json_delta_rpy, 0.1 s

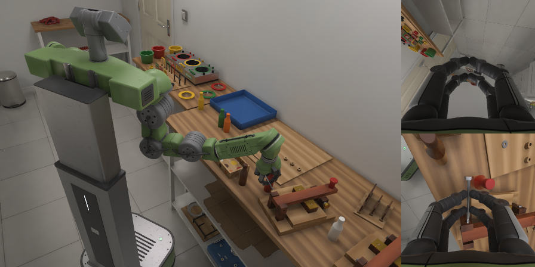R 216 -645 121, 28 -4 -96, 69 -69 23, 1, tips 18 -7 146, 18 9 146, -18 8 147, -18 -9 146. L 357 549 263, 61 35 -71, -74 58 -35, 0, tips 18 8 145, 18 -5 146, -18 -6 146, -18 7 146. Base. Camera -672 -759 961, 72 35 -59, 46 -89 4

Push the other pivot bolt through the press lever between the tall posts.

{"right": {"position": {"x": -0.6, "y": -0.4, "z": -3.8}, "rotation": {"roll": 1.1, "pitch": 0.3, "yaw": 0.1}, "grip": 0.00}}
